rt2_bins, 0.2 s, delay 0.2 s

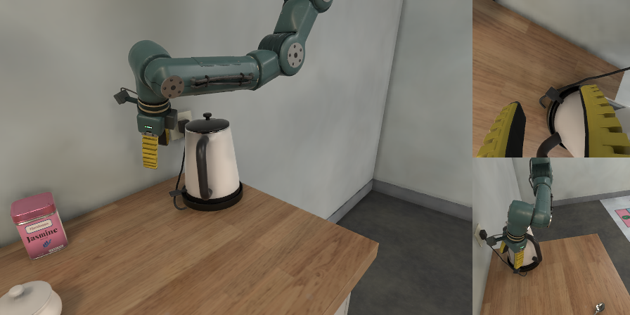R 335 -186 170, -10 -37 -92, -75 -59 31, 68. Base. Camera 629 408 422, -63 -67 -40, -71 70 -4

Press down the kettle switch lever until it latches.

0 125 124 108 123 128 125 253 128 128 128
